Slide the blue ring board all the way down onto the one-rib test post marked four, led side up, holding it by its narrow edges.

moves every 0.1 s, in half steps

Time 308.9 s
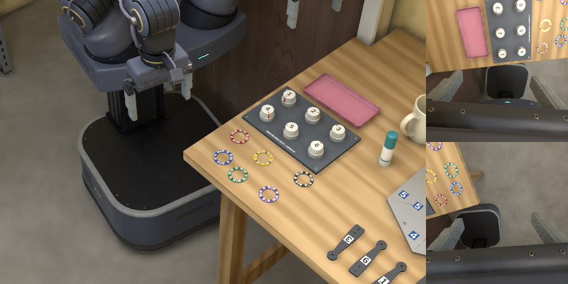C548 R480756505500600500414500449110e438692572 L562742561500600500414500449110e547691638

R499498503500500500460 L499498503
R509504506500502500460
R524512510500506500460 L502498503
R550530519500514500500 L507500507
R575550528500526500500 L514500510
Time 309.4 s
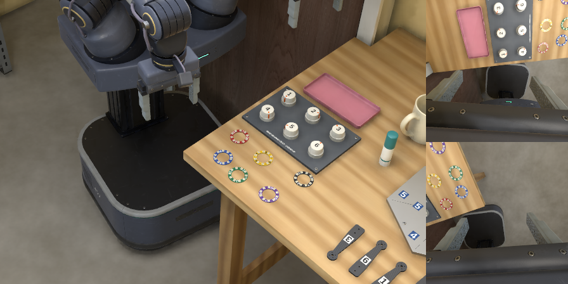C548 R485759507500600500412500453094e441692571 L562742562500600500414500449110e547691638

R588568536500538500463 L518500512
R591578537500548500500 L519498514
R583590533500552500500 L517498515
R573598528499552498500 L519498514
R558602523499548498500 L519500514
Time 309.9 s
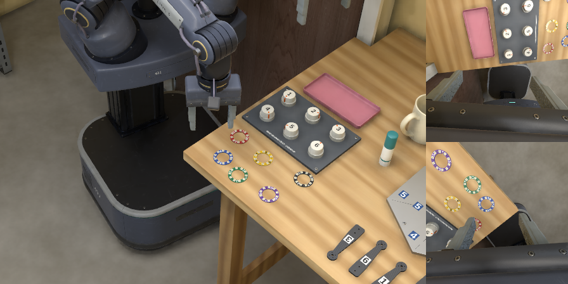C548 R508783516500600500400500496070e457697570 L568742565500600500414500449110e548691640

R544604518499542498500 L520498515
R528592512500530500500 L517498515
R513578508500520500500 L515498511
R505554504 L511498509
R501536502 L507498507
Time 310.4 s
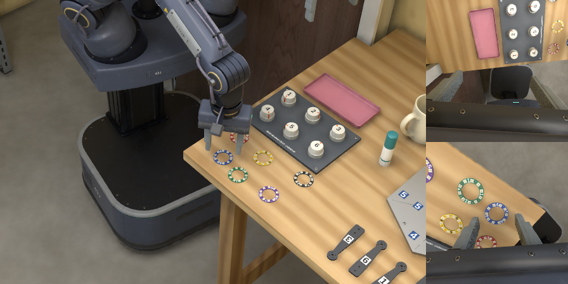C548 R514803518499600500401499516057e468704568 L572742567500600500414500449110e549691642

R500518500499500498500 L503498505
hold
hold
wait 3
R497498502 L497498502
R497496502
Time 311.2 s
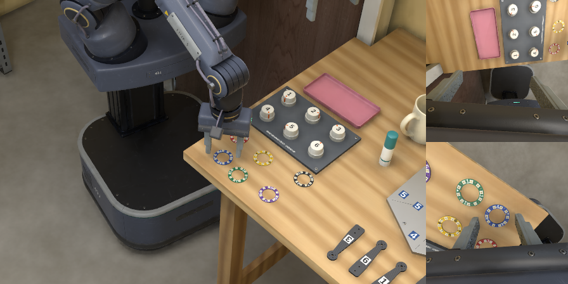C548 R514805518500600500401500516057e469705567 L573742568500600500414500449110e549691642

hold
hold
hold
R499508503
R499516503
R499520503
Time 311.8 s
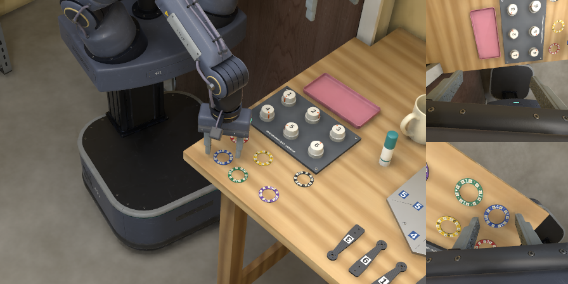C548 R514806518500600500401500516057e469705567 L573742568500600500414500449110e549691642

R498518501
R498514501
R498508501
hold
R498500501
R498500501500500500477
hold
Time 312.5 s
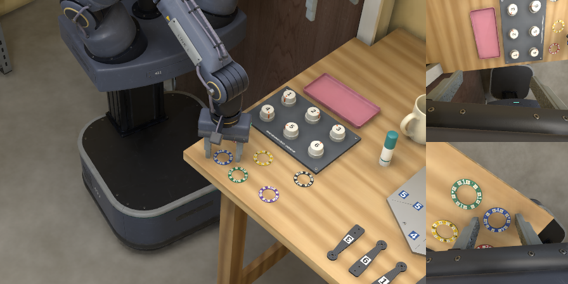C548 R514810518500600500401500516057e470706566 L573742568500600500414500449110e549691642

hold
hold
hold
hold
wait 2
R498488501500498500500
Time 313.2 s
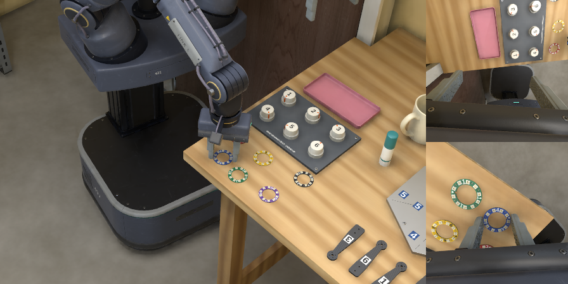C548 R514810518500600500401500516044e470706566 L573742568500600500414500449110e549691642

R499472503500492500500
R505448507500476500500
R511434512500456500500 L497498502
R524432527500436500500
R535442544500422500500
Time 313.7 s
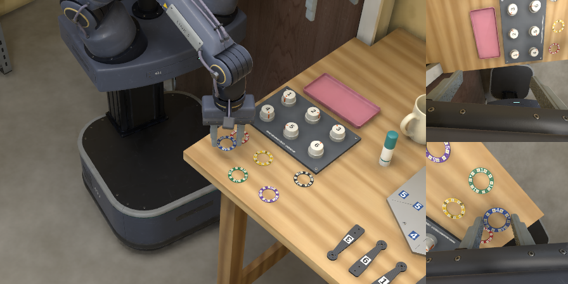C548 R516798521500600500401500488045e466702568 L572742568500600500414500449110e549691643

R543458555500414500500 L498498501
R545474554500414500500
R547486558500412500500
R548494559500412500500
R548500559500416500500
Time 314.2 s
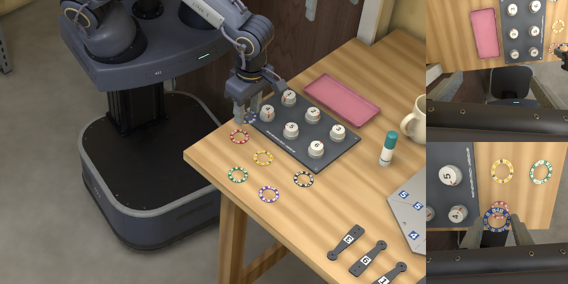C548 R527791533500600500431500427044e466701570 L572742568500600500414500449110e549691642

R549506561500418500500
R545514559502428499500
R541520552502442499500
R531528537500458500500
R520532525500474500500
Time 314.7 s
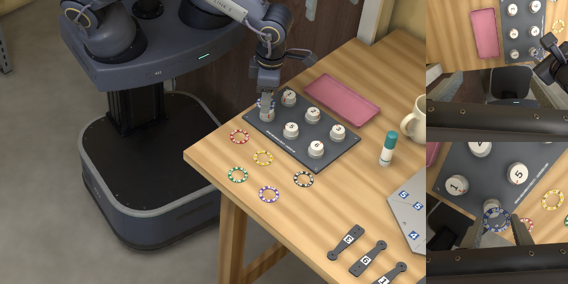C548 R539796548500600500491500400044e472704570 L573742568500600500414500449110e549691642

R509528513499488498500
R502518506
R498508501
hold
hold
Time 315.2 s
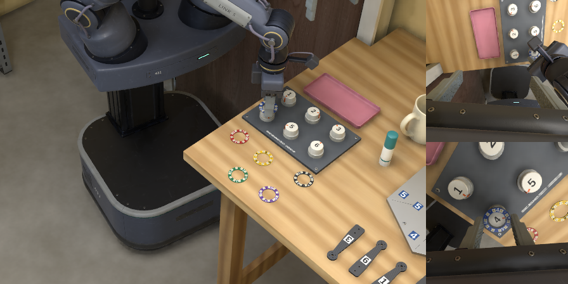C548 R541800549500600500496500400044e474706570 L573742568500600500414500449110e549691642

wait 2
R497500502
hold
R497502502
R498502501
R498504501
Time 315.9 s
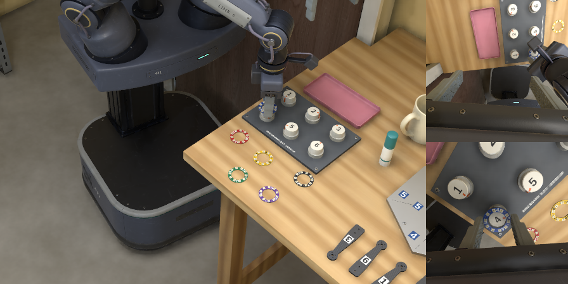C548 R541801550500600500496500400044e474706570 L573742568500600500414500449110e549691642

hold
R498504501500498500500
R498504501
R498504501500496500500
R498504501
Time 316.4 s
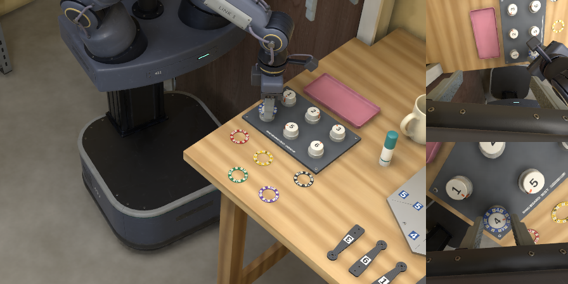C548 R541802550500600499497499400044e474706570 L572742568500600500414500449110e549691642

R498502501500500500500
R498500501502504499500
R498500501502506499500
R498500501500506500500
R498502501500502500500
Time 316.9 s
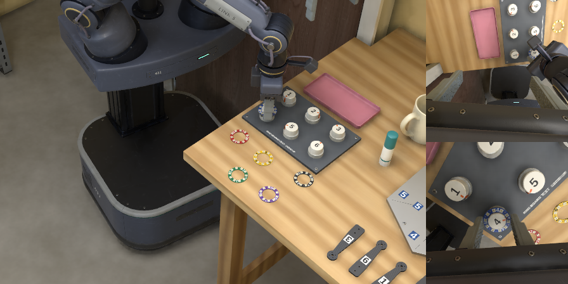C548 R541803550500600500495500400044e474706570 L573742568500600500414500449110e549691642

R498504501500496500500
R498506501
R498508501
R498508501
R498506501
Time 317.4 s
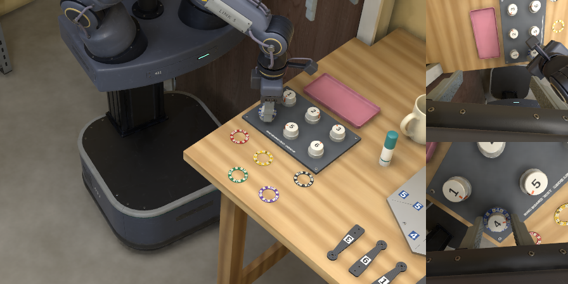C548 R541804549500600500497500400044e475707569 L573742568500600500414500449110e549691642

R498504501
R498504501
hold
hold
R498500501500500500510
R498500501500500500506
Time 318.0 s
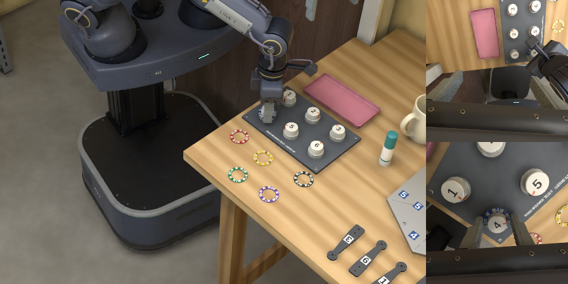C548 R541805550500600500496500400044e475707569 L573742568500600500414500449110e549691642

hold
hold
R498498501
hold
R498498501500500500508
hold
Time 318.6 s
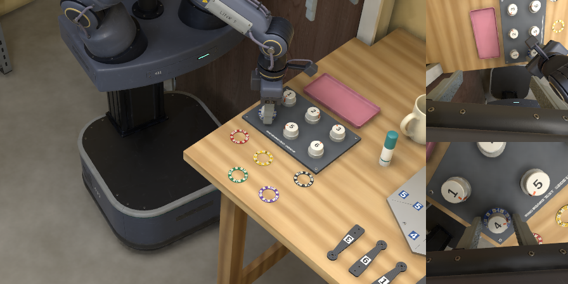C548 R541805550500600500496500400050e475708569 L573742568500600500414500449110e549691642

hold
hold
R498494501
R498486501
R498472501
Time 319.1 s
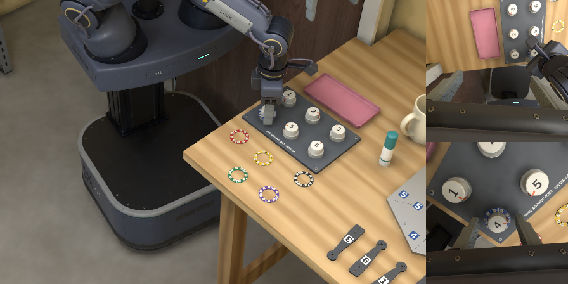C548 R541804550500600500496500400058e475707569 L573742568500600500414500449110e549691642

R498458501
R498444501
R498434501
R498432501
R498436501
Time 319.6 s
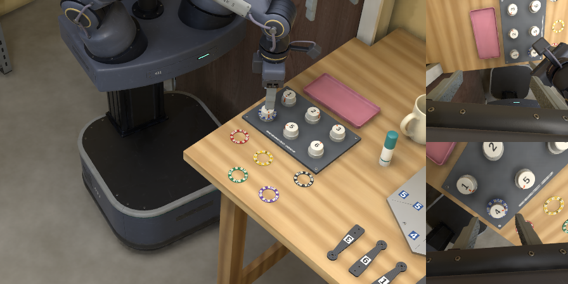C548 R541790550500600500497500400058e471703571 L573742568500600500414500449110e549691642

R496452501
R497468499
R498482501
hold
hold
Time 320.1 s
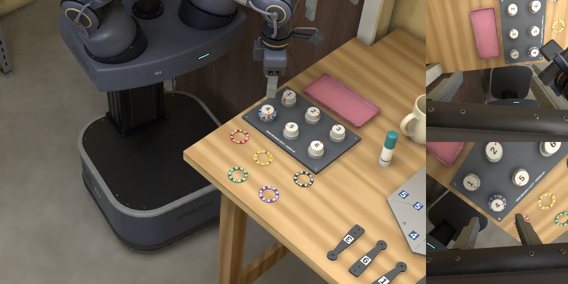C548 R541783550500600500497500400058e469701572 L573742568500600500414500449110e549691642

hold
hold
hold
R496500501
hold
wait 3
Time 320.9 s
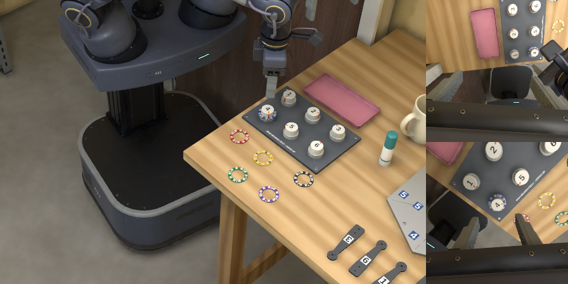C548 R540783550500600500497500400058e469701572 L573742568500600500414500449110e549691642

hold
hold
hold
hold
hold
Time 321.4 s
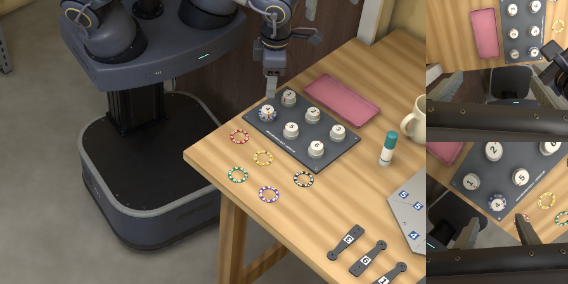C548 R540783550500600500497500400058e469701572 L573742568500600500414500449110e549691642

done
